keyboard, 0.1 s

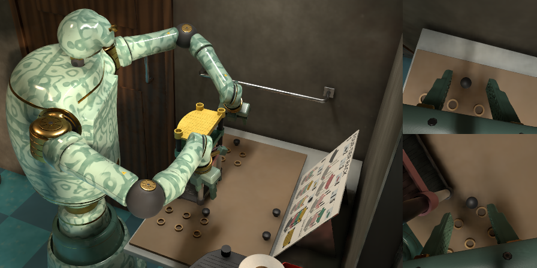R 30 992 1057, 13 98 15, 77 0 -63, 52. L 157 977 1451, 20 85 48, 93 0 -38, 52. Base. Camera 1114, 1 59 81, 100 -2 0

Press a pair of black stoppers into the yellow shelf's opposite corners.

R> f16 w1 q1 L> d1 f20 i1
